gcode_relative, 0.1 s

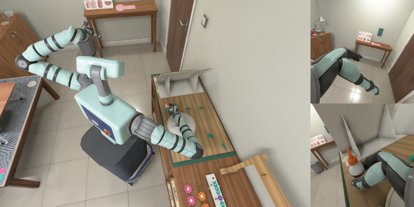R 416 -163 54, -1 89 -46, 100 1 -1, 32, tips 13 14 104, 18 57 106, 4 60 105. L 329 387 539, 80 -17 -57, -21 -98 0, 81, tips 13 10 103, 18 -89 104, 3 -89 105. Base. Camera -171 -441 1065, 45 31 -83, 59 -81 1

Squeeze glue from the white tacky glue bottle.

T1 G91 G1 X0.0 Y0.0 Z0.0 A0.0 B0.0 C0.0 S16.8
T1 M100 (thumb) 0.0 4.6 0.2
T1 M100 (index) 0.0 2.9 -0.8
T1 M100 (middle) 0.0 -1.1 -0.7
